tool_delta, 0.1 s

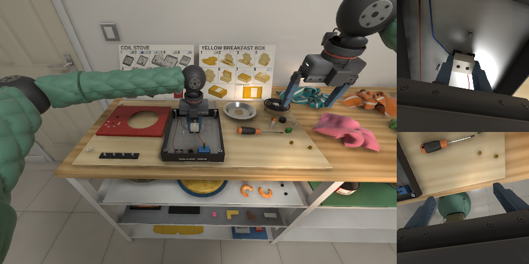R 303 226 385, 0 99 14, 100 0 -2, 110. L -17 425 524, 0 100 0, 100 0 -2, 35. Base. Camera 477, 0 66 75, 100 0 0

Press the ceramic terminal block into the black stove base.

R501500500500500500500 L499499502501500500466 B500500500
